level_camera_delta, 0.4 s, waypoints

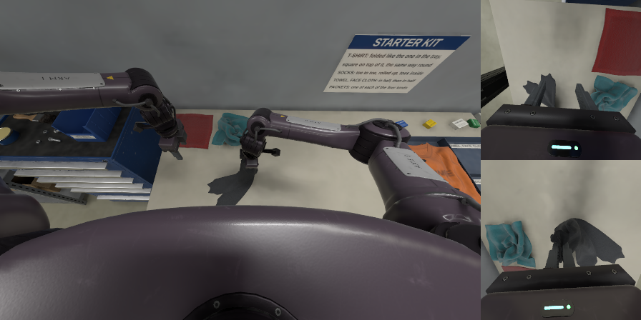R 43 641 320, 0 98 19, -1 19 -98, 7. L -233 547 322, 0 100 0, 5 0 100, 60. Base. Head 0 63. Camera 814, 0 89 45, 100 0 0

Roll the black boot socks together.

R500434491521497500493 L500500500 B500500500 E500500
